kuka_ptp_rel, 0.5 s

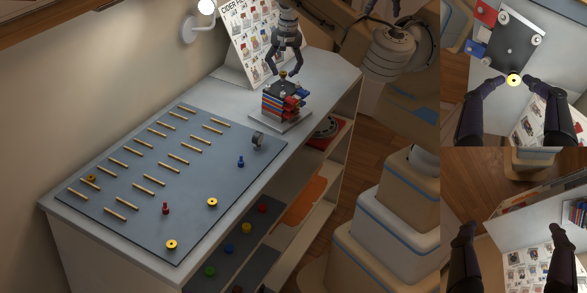R joints 132 10 -115 96 -69 38 84, 387 -134 267, 0 0 -100, 0 100 0, 126, tips 0 -74 146, 0 74 147. L joints 107 11 -115 74 -72 21 18, 463 173 135, 0 0 -100, 71 71 0, 30, tips 0 24 146, 0 -23 146. Torso joints 503. Base. Camera -534 1042 871, 66 -42 -62, -54 -84 0

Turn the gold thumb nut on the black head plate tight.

R: PTP_REL {A1 0.24, A2 -0.03, A3 0.03, A4 -0.13, A5 -0.13, A6 0.27, A7 -0.13}
L: PTP_REL {A1 0.46, A2 -0.10, A3 -0.42, A4 0.39, A5 0.25, A6 0.29, A7 57.27}
L: GRIP(30.0)
SET_torso({t1 -1.7})
